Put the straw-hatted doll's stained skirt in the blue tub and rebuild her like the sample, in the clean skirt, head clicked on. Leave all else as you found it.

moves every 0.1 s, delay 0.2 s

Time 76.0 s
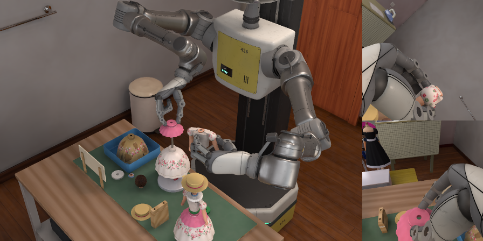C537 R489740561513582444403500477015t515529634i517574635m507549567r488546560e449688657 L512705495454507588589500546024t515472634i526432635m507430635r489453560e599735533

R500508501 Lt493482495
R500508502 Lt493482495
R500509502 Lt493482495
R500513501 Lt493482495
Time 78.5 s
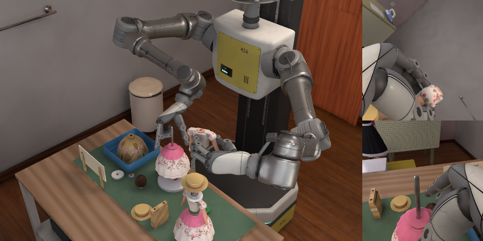C537 R489765561513582444403500477070t509492634i516609635m507547580r489544570e448702652 L512705495454507588589501546024t515472634i526432635m507430635r489453560e599735533

R500497503t501505500i500497500 Lt493482495
R500492505t501509501i500493501 Lt493482495
R500482506t501510500i500491500 Lt493482495
R500472507i500490500 Lt493482495
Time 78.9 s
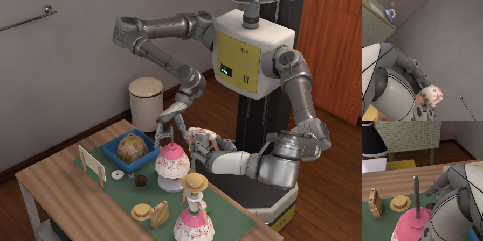C537 R489764562513582444403500477065t509495634i516606636m507547580r489544571e447701653 L512705495454507588589500546024t515472634i526432635m507430635r489453560e599735533

R503462504t501504499i500490498 Lt493482495
R508455499t501506500i500490495 Lt493482495
R513454490t502509496i500490491 Lt493482495
R518459481501499500500t502511493i500490490 Lt493482495
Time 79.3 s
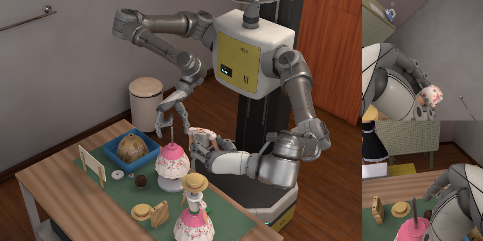C537 R491748563513582444403500477050t511504634i516592634m507547580r489544571e449692655 L512705495454507588589501546024t515472634i526432635m507430635r489453560e599735533

R522472472502497501500t503510490i500496495 Lt493482495
R526485464502496501500t502507493i501496497 Lt493482495
R527495460501496501500t501503496i500498499 Lt493482495
R527499459501497501500t500502498 Lt493482495
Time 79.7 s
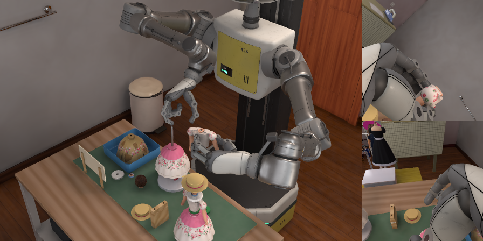C537 R502736548514584448404500473031t514518624i517582624m507547580r489544571e459687647 L512705495454507588589501546024t515472634i526432635m507430635r489453560e599735533

R526505460502497501500 Lt493482495
R526513461501496500500t500502500 Lt493482495
R522523466501497500500t500502502i501496499r500500499 Lt493482495
R517534474500498501500t500500499i500500499r500499500 Lt493482495
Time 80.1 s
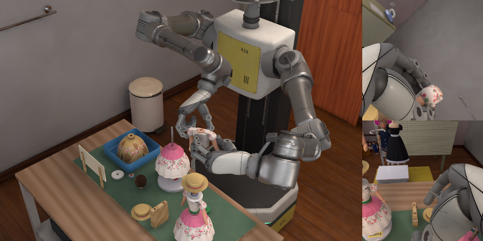C537 R512738532516586451405500469029t514519623i516581624m507547580r489544571e475691634 L512705495454507588589501546024t515472634i526432635m507430635r489453560e599735533

R512543483500498501500t500501500i500499500r500500499 Lt493482495
R506548492t500501498i499502500r500500501 Lt493482495
R502550498e502535490 Lt493482495
R500551501i500501500e500533493 Lt493482495
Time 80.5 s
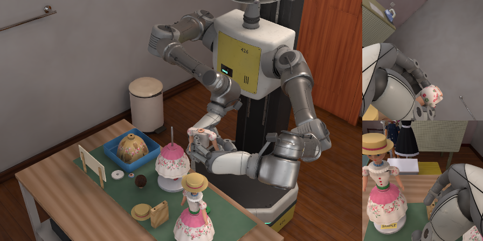C537 R517759523516587453406500467027t515520622i517580623m507547580r489543571e483701626 L512705495454507588589501546024t515472634i526432635m507430635r489453560e599735533

R501551501e502532494 Lt493482495
R500549501 Lt493482495
R500548502 Lt493482495
R499546502 Lt493482495
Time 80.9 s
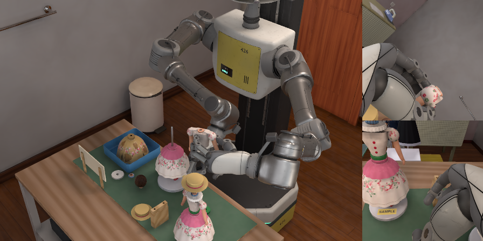C537 R517781523516587453406500467027t515521622i517581623m507547580r489543572e483715623 L512705495454507588589501546024t515472634i526432635m507430635r489453560e599735533

R501540502 Lt493482495
R500532502 Lt493482495
R500524502 Lt493482495
R500515502 Lt493482495
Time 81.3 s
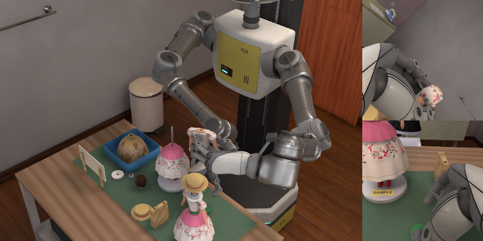C537 R517798523516587453406500467027t515521622i517581623m507547580r489543572e485725622 L512705495454507588589501546024t515472634i526432635m507430635r489453560e599735533

R500508502 Lt493482495
Lt493482495
Lt493482495
Lt493482495
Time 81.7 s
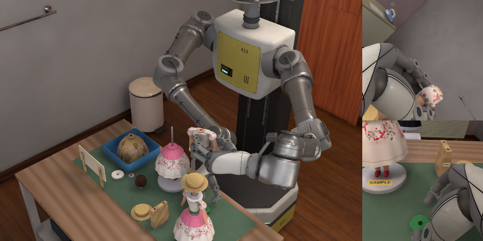C537 R517802523516587453406500467027t515521622i517581623m507547580r489543572e486728622 L512705495454507588589501546024t515472634i526432635m507430635r489453560e599735533

Lt493482495
R500501500 Lt493482495
R500504499 Lt493482495
R501507499 Lt493482495
R501508500 Lt493482495
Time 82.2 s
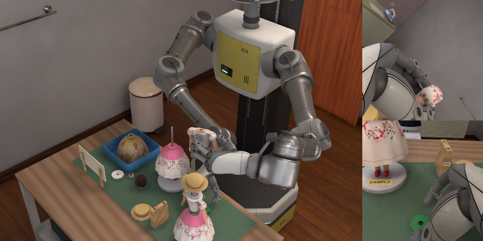C537 R518803523516587453406500467027t515521622i517581623m507547580r489543572e486729621 L512705495454507588589501546024t515472634i526432635m507430635r489453560e599735533

R500508500 Lt493482495
R500507500e500514502 Lt493482495
R500504501 Lt493482495
Lt493482495
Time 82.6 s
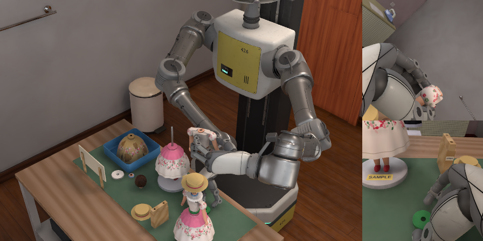C537 R518807522516587453406500467027t515521622i517581623m507547580r489543572e487733621 L512705495454507588589501546024t515472634i526432635m507430635r489453560e599735533

Lt493482495
Lt493482495
Lt493482495
R500499502t500503500i500497500 Lt493482495
R501499502t501507500i501493500 Lt493482495
Rt501510500i501490500 Lt493482495
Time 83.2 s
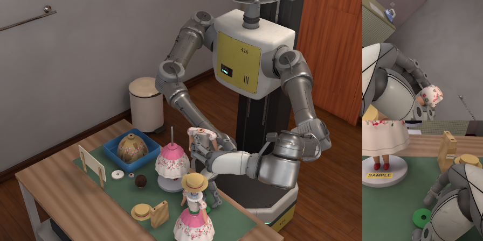C537 R518807522516587453406500467025t515522622i517579623m507547580r489543572e487734622 L512705495454507588589500546024t515472634i526432635m507430635r489453560e599735533

Lt493482495
R500498502t500502500i500497500r500500499 Lt493482495
Rt500503499i501497498m500500497r500500497 Lt493482495
Rt500503499 Lt493482495
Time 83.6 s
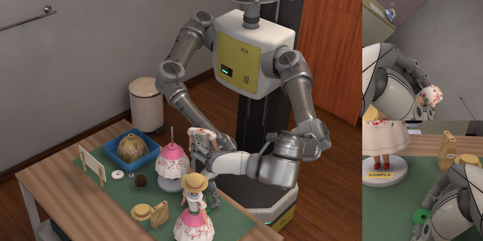C537 R518807523516587453406500467015t516528622i518572624m507547580r489543571e487733622 L512705495454507588589501546024t515472634i526432635m507430635r489453560e599735533

Rt500505499i501495499m500500496r500500497 Lt493482495
Rm500500497r500500497 Lt493482495
Rm500500497r500500497 Lt493482495
R500498501t500506499i500495499m500500497r500500497 Lt493482495
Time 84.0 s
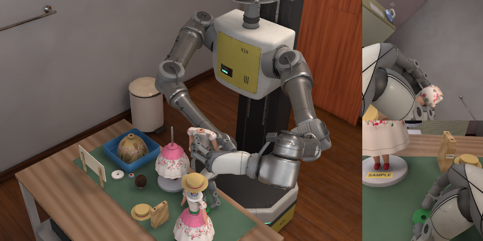C537 R518807523516587453406500467014t516529622i518571623m507547575r489543567e487733622 L512705495454507588589501546024t515472634i526432635m507430635r489453560e599735533

R500495501t500507499i500494498m500500497r500501497 Lt493482495
R500492501i501494498m500500497r500501497 Lt493482495
R500490502t500504499i500496499m500500497 Lt493482495
R500489502t500503499m500501499r500501499 Lt493482495
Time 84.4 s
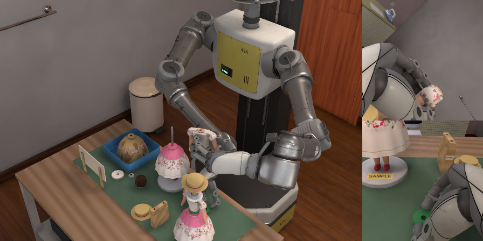C537 R518806522516587453406500467013t516530622i518571624m507547572r489544564e487732622 L512705495454507588589500546024t515472634i526432635m507430635r489453560e599735533

R500488501r500501500 Lt493482495
R500488501m500500501 Lt493482495
R500487501m500500501r500500501 Lt493482495
R500490501 Lt493482495
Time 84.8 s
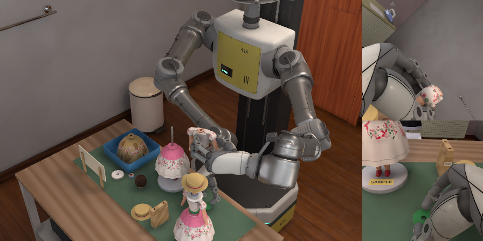C537 R518800523516587453406500467014t516530622i518571624m507548571r489545563e486729622 L512705495454507588589501546024t515472634i526432635m507430635r489453560e599735533

Lt493482495
Lt493482495
R500499502 Lt493482495
Lt493482495
R500496502 Lt493482495
R500492501 Lt493482495
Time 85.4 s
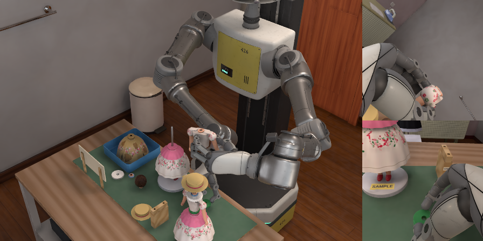C537 R518799523516587453406500467014t516530622i518571624m507548571r489545564e485728622 L512705495454507588589500546024t515472634i526432635m507430635r489453560e599735533

R500484501 Lt493482495
R500475501 Lt493482495
R500466501 Lt493482495
R500459502 Lt493482495
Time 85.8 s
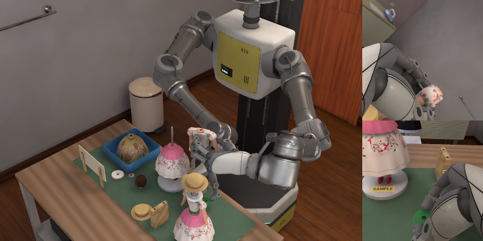C537 R518793523516587453406500467014t516530622i518571624m507548571r489545564e485724622 L512705495454507588589500546024t515472634i526432635m507430635r489453560e599735533

R500455502 Lt493482495
R500453501t500504499i501496498m500500501 Lt493482495
R500454501t500503499 Lt493482495
R500454501 Lt493482495
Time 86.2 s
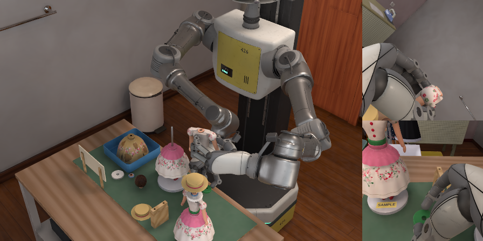C537 R518776523516587453406500467014t516530622i518571624m507548571r489545564e483713624 L512705495454507588589501546024t515472634i526432635m507430635r489453560e599735533

R499454502i500497499e500483503 Lt493482495
R499454503e500482504 Lt493482495
R496456506e498480506 Lt493482495
R493457511 Lt493482495
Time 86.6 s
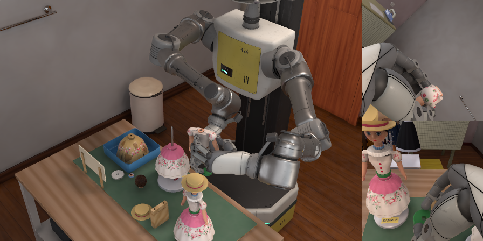C537 R518756523516587453406500467014t516529622i518571623m507548572r489545564e483703626 L512705495454507588589501546024t515472634i526432635m507430635r489453560e599735533

R486461519499501501500 Lt493482495
R481468526499502501500t500504499 Lt493482495
R477477531499502501500t501505499i501496499m500500499 Lt493482495
R474487534500502501500t500506499i501495498m500500498r500501499 Lt493482495
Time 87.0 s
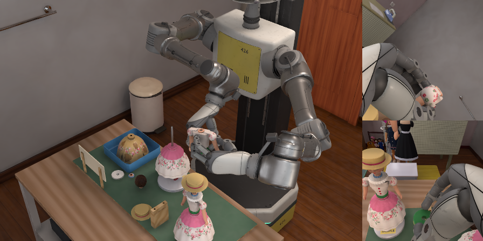C537 R513739529515586452405499468014t516529622i518571624m507548572r489545564e476693632 L512705495454507588589501546024t515472634i526432635m507430635r489453560e599735533

R473494536500502501500i501494498m500500497r500501498 Lt493482495
R472498537500502501500t500507498i501493497r500501497 Lt493482495
R472500537500502501500t500508498i501492497m500501498 Lt493482495
R473501537500502501500t500508498 Lt493482495
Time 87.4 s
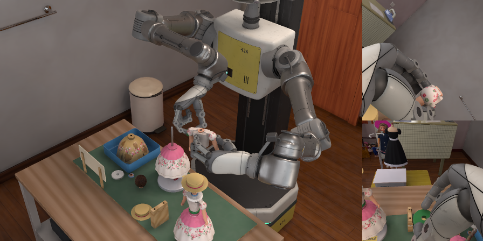C537 R502734543512586450405497470014t516530622i518571624m507548570r489546562e463688643 L512705495454507588589500546024t515472634i526432635m507430635r489453560e599735533

R477505532500502501500i501491497 Lt493482495
R482513524t501509498m500500499 Lt493482495
R490516514501501501500 Lt493482495
R496513506t500507498i501493497 Lt493482495
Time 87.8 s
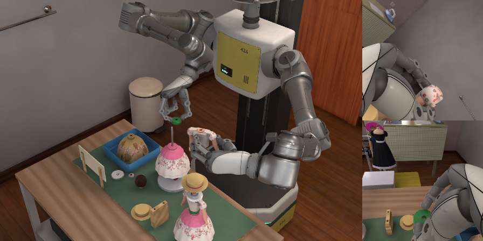C537 R491736558510585449404495473014t516530623i518571624m507549568r489546561e452688654 L512705495454507588589501546024t515472634i526432635m507430635r489453560e599735533

R500508502t500506498 Lt493482495
Rt500504499i500496499m500500501 Lt493482495
Rm500499502r500499502 Lt493482495
Rm500499503 Lt493482495
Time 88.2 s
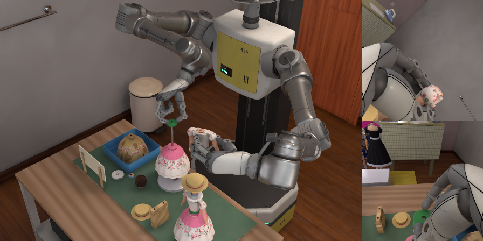C537 R490740559509586450404494473014t516530623i518571624m507549568r489546561e451689654 L512705495454507588589501546024t515472634i526432635m507430635r489453560e599735533

Ri501496498m500499503r500499502 Lt493482495
R500500501 Lt493482495
R500502501 Lt493482495
R500504502 Lt493482495
